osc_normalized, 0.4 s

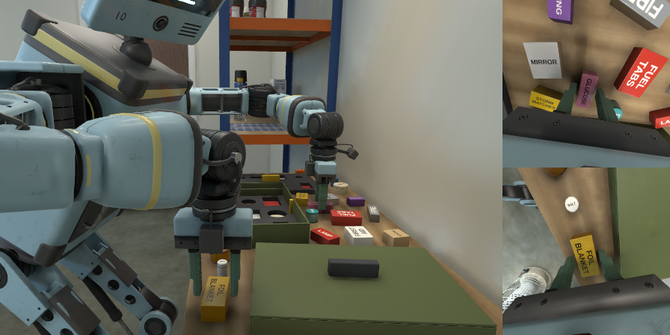R 381 -313 35, 1 0 -100, 100 9 0, 46. L 571 132 28, 0 1 -100, 13 -99 -1, 36. Base. Camera 491 -792 341, -11 97 -23, 99 12 1

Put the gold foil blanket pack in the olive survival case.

[0.004, 0.002, -0.051, 0.004, 0.005, -0.004, 0.17, 0.005, 0.000, -0.009, 0.000, 0.000, 0.000, 0.58, 0.000, 0.000, 0.000]
